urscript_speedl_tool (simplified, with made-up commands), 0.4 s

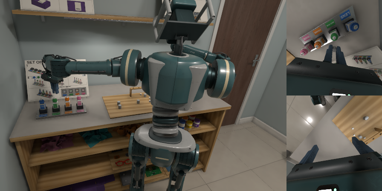R 229 407 1161, 0 100 0, -99 0 17, 110. L -528 520 1019, 1 100 0, -95 1 32, 13. Base. Camera 663, 3 44 90, 100 -8 0

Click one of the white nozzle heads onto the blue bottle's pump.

right: speedl(in_tool([0.000, 0.000, 0.000, 0.00, 0.00, 0.00]), a=5)
right: rq_move(0)
left: speedl(in_tool([0.141, 0.110, -0.016, 0.01, -0.01, -0.85]), a=5)
left: rq_move(255)
set_base([0.000, 0.000, 0.000])
